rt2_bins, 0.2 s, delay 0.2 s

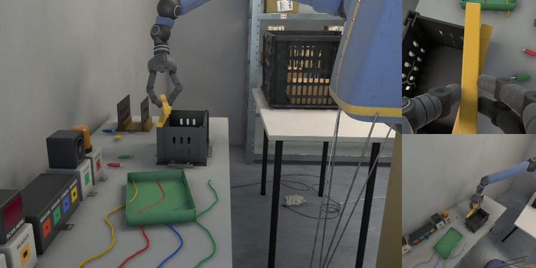R 767 -45 196, -14 40 -90, 95 30 -1, 15, tips 0 -19 175, 15 18 178, -15 18 178. Base. Camera 409 1341 516, 15 -94 -30, -99 -16 0

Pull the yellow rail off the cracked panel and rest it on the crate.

0 128 128 126 128 128 128 255 128 128 128 128 128 128 128 128 128 128 128 128
